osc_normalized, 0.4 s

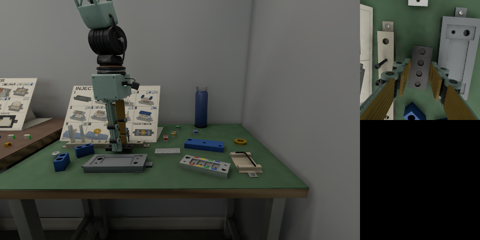R 696 -280 834, 0 0 -100, -100 9 0, 39. Base. Camera 97 -494 1089, 96 -1 -28, -1 -100 -1

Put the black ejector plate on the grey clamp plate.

[-0.419, -0.079, 0.073, -0.004, -0.005, 0.096, 0.61, 0.000, 0.000, 0.000]
